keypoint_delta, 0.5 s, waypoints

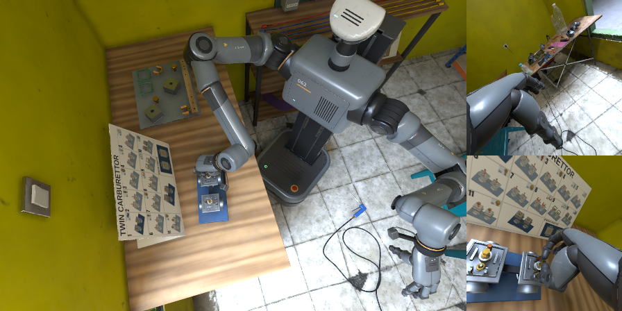R -131 944 319, -1 100 0, -96 -1 29, 0, tips 16 35 108, 25 56 109, 6 45 63, -13 42 57. L 461 827 -21, -1 100 0, -16 0 99, 96, tips 17 13 122, 29 -106 123, 6 -107 125, -18 -107 121. Base. Camera 1064, -3 92 39, 100 3 0

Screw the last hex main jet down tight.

R496500498499501523502501478t500498500i500502500m500499502r500499502 L499499501501500499501500499 B500500500
